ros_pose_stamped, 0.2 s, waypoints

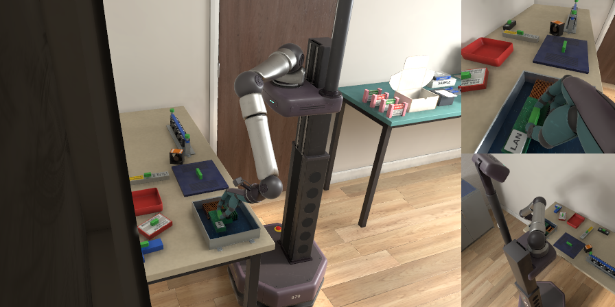R 435 371 918, 56 3 -83, 7 -100 1, 14, tips 16 27 124, 15 67 125, 6 45 63, -10 43 56, -22 42 50. Base. Camera 728 1423 1801, -25 -83 -50, -96 27 3
pose: {position: {x: 0.4349, y: 0.3713, z: 0.9178}, orientation: {x: -0.956, y: -0.034, z: -0.293, w: 0.007}}
gripper: {position: 0.0138}
thumb: {thumb_x: 0.0164, thumb_y: 0.0272, thumb_z: 0.1241}
index: {index_x: 0.0151, index_y: 0.0672, index_z: 0.1253}
middle: {middle_x: 0.0064, middle_y: 0.0448, middle_z: 0.0630}
ring: {ring_x: -0.0099, ring_y: 0.0428, ring_z: 0.0557}
little: {little_x: -0.0217, little_y: 0.0416, little_z: 0.0504}
base: {forward: 0.0000, left: 0.0000, turn_left: 0.000}

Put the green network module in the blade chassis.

pose: {position: {x: 0.4350, y: 0.3718, z: 0.9118}, orientation: {x: -0.955, y: -0.038, z: -0.293, w: 0.009}}
gripper: {position: 0.0000}
thumb: {thumb_x: 0.0164, thumb_y: 0.0392, thumb_z: 0.1211}
index: {index_x: 0.0164, index_y: 0.0546, index_z: 0.1221}
ring: {ring_x: -0.0101, ring_y: 0.0422, ring_z: 0.0563}
little: {little_x: -0.0212, little_y: 0.0412, little_z: 0.0507}
base: {forward: 0.0000, left: 0.0002, turn_left: 0.000}
